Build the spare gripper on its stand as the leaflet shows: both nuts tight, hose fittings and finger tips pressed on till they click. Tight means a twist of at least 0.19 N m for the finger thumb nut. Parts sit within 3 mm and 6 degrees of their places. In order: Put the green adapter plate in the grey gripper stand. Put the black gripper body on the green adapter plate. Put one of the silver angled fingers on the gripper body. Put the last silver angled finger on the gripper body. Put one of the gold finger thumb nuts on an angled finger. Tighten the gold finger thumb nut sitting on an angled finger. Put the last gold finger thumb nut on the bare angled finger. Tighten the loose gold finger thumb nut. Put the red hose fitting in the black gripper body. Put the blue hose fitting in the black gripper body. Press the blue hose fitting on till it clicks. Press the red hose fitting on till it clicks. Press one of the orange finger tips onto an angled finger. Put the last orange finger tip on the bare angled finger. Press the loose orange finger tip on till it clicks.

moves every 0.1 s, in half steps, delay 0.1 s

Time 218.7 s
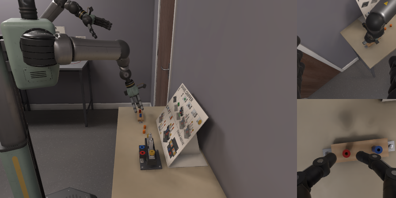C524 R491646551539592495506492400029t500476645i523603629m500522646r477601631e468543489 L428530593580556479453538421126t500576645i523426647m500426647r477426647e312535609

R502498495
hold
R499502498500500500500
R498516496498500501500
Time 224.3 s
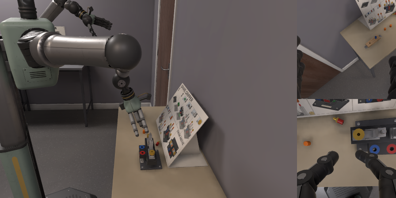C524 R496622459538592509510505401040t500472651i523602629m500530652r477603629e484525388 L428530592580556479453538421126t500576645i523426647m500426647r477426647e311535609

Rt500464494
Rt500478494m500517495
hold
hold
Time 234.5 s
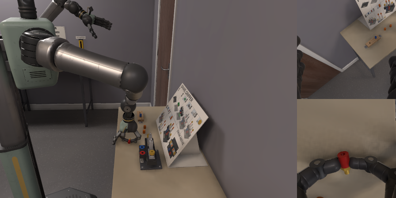C524 R480663473499600509401498516009t500483629i523580645m500510630r477587641e489549405 L428530592580556479453538421126t500576645i523426647m500426647r477426647e311535609

Rt500504498i500499500m500494497
R501498497t500501499m500498499r500501500
Rt500499500i500501500m500500501
Ri500501500m500501500
R499498498t500499500r500502499
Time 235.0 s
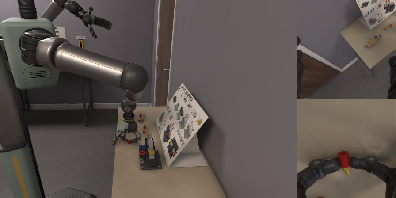C524 R480663473500600509401498517011t500482629i523580644m500511631r477588640e489549405 L428530592580556479453538421126t500576645i523426647m500426647r477426647e311535609

R499498498502500499500t500499500m500501499r500503498
R499498498509498500500t500496500m500502499r500497502
R498498496515496499500t500493500i500507496m500509499r500502498
R497498495521496498500i500513492m500509500r500507494
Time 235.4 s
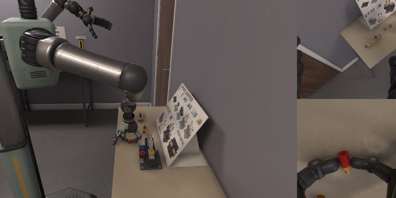C524 R480663473500599513401498516015t500480629i523580644m500513630r477589640e489549403 L428530592580556479453538421126t500576645i523426647m500426647r477426647e311535609

R497500495528496497500t500497500i500517489m500506500r500510493
R499500494532496497500t500501500i500513491r500510492
R499498494534496496500t500501500i500510492r500507495
R499498494534494496500r500504496
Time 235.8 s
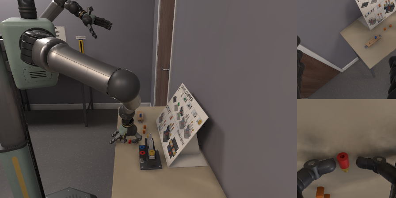C524 R480663473501595533401497512026t500477629i523597634m500521630r477599632e483550389 L428530592580556479453538421126t500576645i523426647m500426647r477426647e311535609

R499500494533494494500i500504497 L499500498
R499500494529496496500r500502499
R500500496525496496500i500501499
R501498497517498498500
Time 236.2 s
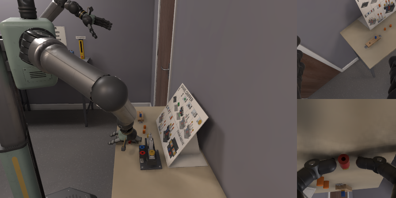C524 R480662472502585553400498508026t500477629i523602629m500521630r477602629e475551377 L428530592580556479453538421126t500576645i523426647m500426647r477426647e311535609

hold
hold
R499500498
R499500498499500498500
R499500498500500496500
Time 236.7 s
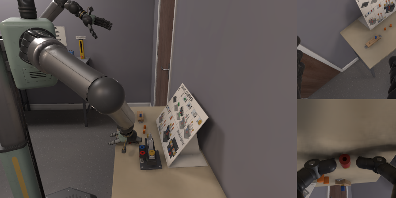C524 R480662472502582557400498507026t500477629i523602629m500521630r477603629e473551375 L428530592580556479453538421126t500576645i523426647m500426647r477426647e311535609

R500502500499500494500
R499502498499502494500
hold
R499502498500500500500
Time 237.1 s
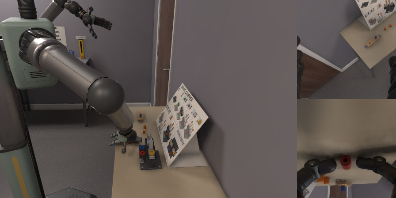C524 R481663472506582557400502508026t500477629i523602629m500520630r477603629e473552375 L428530592580556479453538421126t500576645i523426647m500426647r477426647e311535609

Rm500501501
Rt500503501m500497501
Rt500505501m500496501
Rm500496501
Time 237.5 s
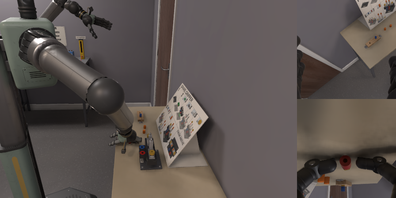C524 R481663472506582557400502508025t500478628i523602629m500520630r477603629e473552375 L428530592580556479453538421126t500576645i523426647m500426647r477426647e311535609

Rt500504500m500495500
Rt500503500m500495500
Rt500503500m500495500
Rt500503500m500495500
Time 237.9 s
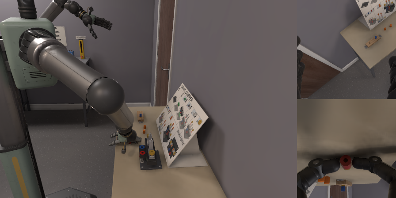C524 R481663472506582557400502508014t500482629i523602629m500514630r477603629e473552375 L428530592580556479453538421126t500576645i523426647m500426647r477426647e311535609

Rt500499500m500499500
Rt500501499i500498501m500497498r500498502
Rt500503498i500494505m500493496r500494505
Rt500505497i500494505m500491495
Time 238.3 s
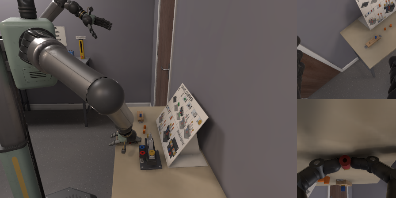C524 R481663472506582557400502507011t500483628i523602630m500512630r477602629e473552375 L428530592580556479453538421126t500576645i523426647m500426647r477426647e311535609

Ri500494505r500494505
Rt500506498i500494505m500491496r500494505
Ri500493505r500494505
Ri500493504r500493505
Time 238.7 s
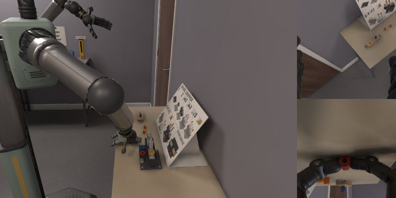C524 R481663472506582557400502508009t500484628i523595636m500511629r477596635e473552375 L428530592580556479453538421126t500576645i523426647m500426647r477426647e311535609

Ri500493504
R499498498i500493504
R497494499i500493504r500498501
R495490498t500504498i500493504m500492496r500498501
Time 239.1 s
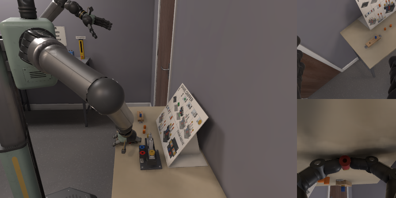C524 R481663472506582556400502507009t500484628i523587640m500511630r477589640e473552375 L428530592580556479453538421126t500576645i523426647m500426647r477426647e311535609

R495484498t500503499i500493504m500494497r500497501
R493478499i500494503r500497502
R493476499r500496502
R495476498t500502499m500495498r500496502
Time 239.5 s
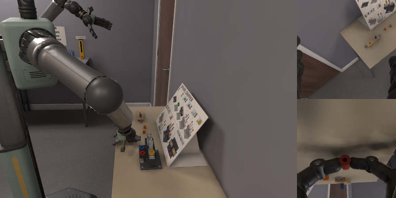C524 R480660472506582557400502508009t500484628i523580644m500511630r477586642e472551373 L428530592580556479453538421126t500576645i523426647m500426647r477426647e311535609

R497476499i500502499m500496498r500499500
R497482499i500504498
Ri500505498r500501499
R499498498i500504498
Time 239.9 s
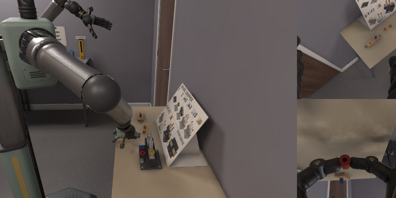C524 R479655472506582557400502508010t500484628i523580644m500511630r477583643e471549371 L428530592580556479453538421126t500576645i523426647m500426647r477426647e311535609

hold
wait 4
R500500500
hold
hold
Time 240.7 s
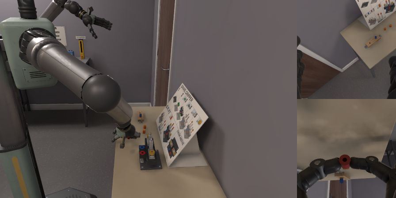C524 R479655472506582557400502508010t500484628i523584642m500511630r477583642e471549371 L428530592580556479453538421126t500576645i523426647m500426647r477426647e311535609

R497498499
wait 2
Re489514492
Re482522487
Re483522489
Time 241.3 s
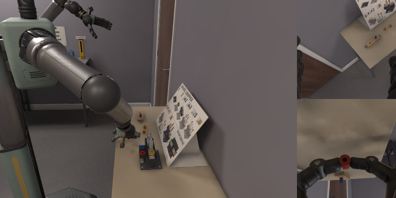C524 R479655473506582557400502507010t500484628i523584642m500511630r477583642e470550371 L428530592580556479453538421126t500576645i523426647m500426647r477426647e311535609

Re486518491
Re485520492
Re485520492
Re485518492
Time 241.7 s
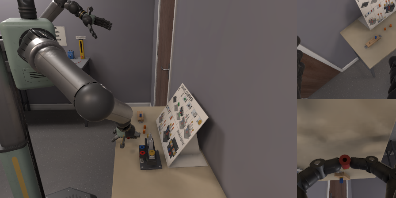C524 R479655472506582557400502508010t500484628i523584642m500511630r477583642e467554368 L428530592580556479453538421126t500576645i523426647m500426647r477426647e311535609

Re483522493
Re485518492
Re486520494
R500498500e484520495
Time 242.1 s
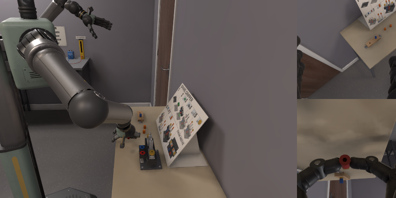C524 R479655472505582556400501508010t500484628i523584642m500511630r477583642e463558366 L428530592580556479453538421126t500576645i523426647m500426647r477426647e311535609

Re482522496
Re482522496
Re481524494
Re479526495
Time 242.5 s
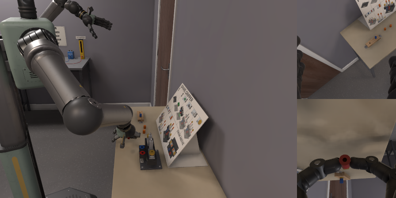C524 R479655472505582557400501508010t500484628i523584642m500511630r477583642e459563365 L428530592580556479453538421126t500576645i523426647m500426647r477426647e311535609

Re478526496
R503482489
R511460474
R516456465496496493500
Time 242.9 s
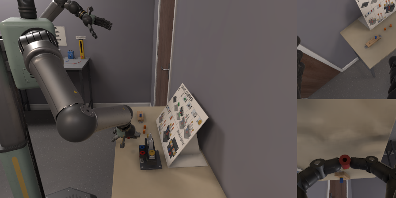C524 R479654471505582557400501508010t500484628i523584642m500511630r477583642e455566364 L428530592580556479453538421126t500576645i523426647m500426647r477426647e311535609

R514470466492492484500
R510480472486488478500
R509484478484484472500
R508486480481482472500
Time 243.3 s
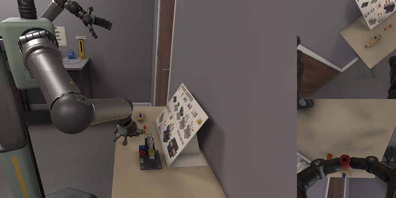C524 R483647465511585552401512502010t500484628i523584642m500511630r477583642e456557360 L428530592580556479453538421126t500576645i523426647m500426647r477426647e311535609

R507488478479482472500m500495497r500501500
R507490478480484474500
R507490478480484474500
R508490480480482474500
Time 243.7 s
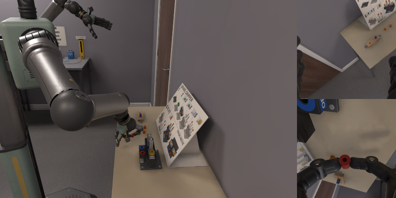C524 R485645460523588542406531485009t500484629i523584642m500511630r477584642e456555359 L428530592580556479453538421126t500576645i523426647m500426647r477426647e311535609

R508490480478482475500
R507490478477484476500t500503499i500499500m500494497r500499500
R506490481477484476500i500497501r500498501
R507492478475482477500t500502499i500498501m500496497
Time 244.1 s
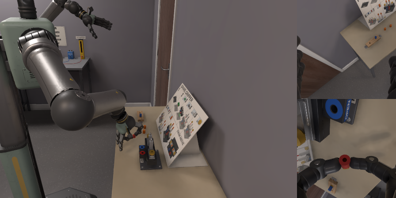C524 R487643456534589531416544467009t500484629i523583642m500511630r477584642e456555360 L428530592580556479453538421126t500576645i523426647m500426647r477426647e311535609

R507494478475482477500t500503499i500500501m500495497
R507494478475484477500i500499501m500494496r500498501
R507494478474484480500t500504498i500498501m500493496r500498501
R509492478472484481500t500503499m500495497r500497501
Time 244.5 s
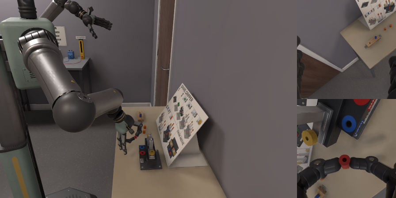C524 R490641451546587520431549447010t500484629i523582643m500511630r477582643e457557361 L428530592580556479453538421126t500576645i523426647m500426647r477426647e311535609

R509494478472484481500t500502499m500496498r500499500
R509496478471484479500i500502499r500502499
R507496478472486481500t500503499m500495498
R509496478470486482500i500501499m500494497r500501500
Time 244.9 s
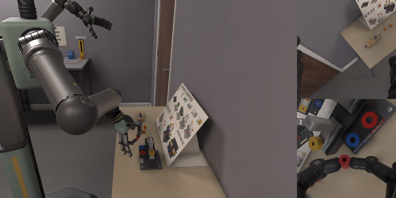C524 R492640446557582509446545429010t500484629i523580644m500511630r477580644e457560362 L428530592580556479453538421126t500576645i523426647m500426647r477426647e311535609

R509496478470486482500t500502499i500499500m500496498r500499500
R508498476469486484500t500503499i500500499m500495497r500499500e509506509
R508498476469486484500i500499500r500499500e511508512
R510500475468486485500i500501500r500501500e510516515
